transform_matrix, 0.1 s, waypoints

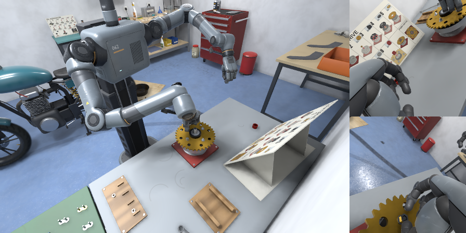R 524 -29 109, 1 -3 -100, -27 96 -3, 7, tips 18 29 108, 25 63 109, 6 44 74, -13 40 67. L 518 348 181, -1 -1 -100, -76 65 0, 8, tips 17 -29 108, 25 -63 109, 6 -44 75, -13 -40 67. Base. Camera 851 -485 668, -51 56 -66, 77 63 -6
right matrix: -0.962 -0.272 0.007 0.524 -0.272 0.962 -0.031 -0.029 0.001 -0.032 -0.999 0.109; gripper: 0.007; thumb: 0.018 0.029 0.108; index: 0.025 0.063 0.109; middle: 0.006 0.044 0.074; ring: -0.013 0.040 0.067
left matrix: -0.649 -0.760 -0.008 0.518 -0.760 0.649 -0.006 0.348 0.010 0.002 -1.000 0.181; gripper: 0.008; thumb: 0.017 -0.029 0.108; index: 0.025 -0.063 0.109; middle: 0.006 -0.044 0.075; ring: -0.013 -0.040 0.067
base: 0.000 0.000 0.000

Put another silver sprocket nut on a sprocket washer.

right matrix: -0.962 -0.272 0.002 0.523 -0.272 0.962 -0.024 -0.030 0.005 -0.024 -1.000 0.137; gripper: 0.009; thumb: 0.018 0.028 0.108; ring: -0.013 0.040 0.066
left matrix: -0.647 -0.763 -0.004 0.518 -0.763 0.647 -0.002 0.347 0.004 0.002 -1.000 0.181; index: 0.025 -0.064 0.109; middle: 0.006 -0.044 0.074; ring: -0.013 -0.040 0.066
